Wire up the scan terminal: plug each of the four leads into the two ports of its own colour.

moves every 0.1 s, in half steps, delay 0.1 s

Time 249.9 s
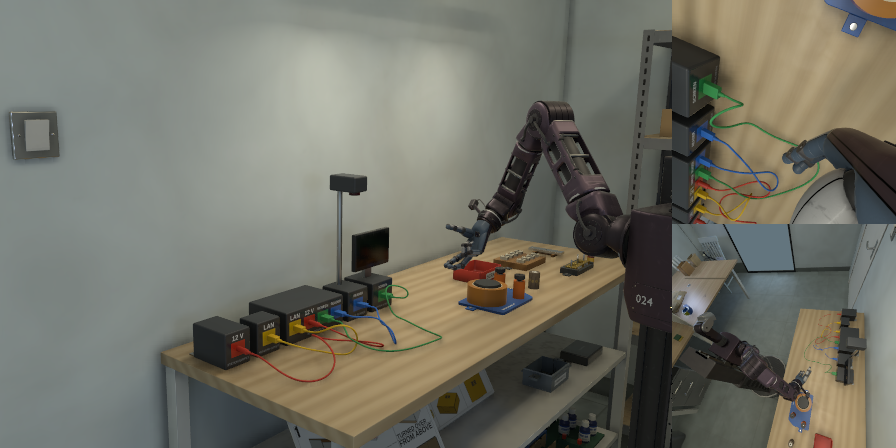C511 R573595657412501453503600496080t512490603i520589604m505590605r492533556l482532550e626515641

hold
hold
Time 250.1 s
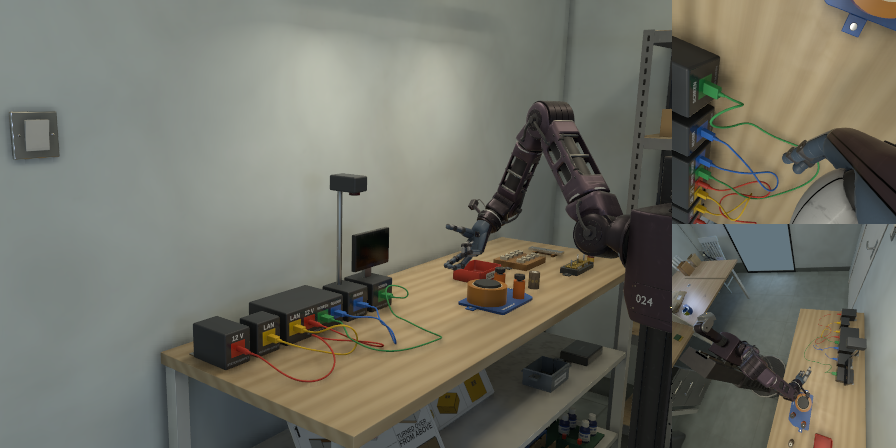C511 R573595657412501453503600496080t512490603i520589604m505590605r492533556l482532550e626515641

done
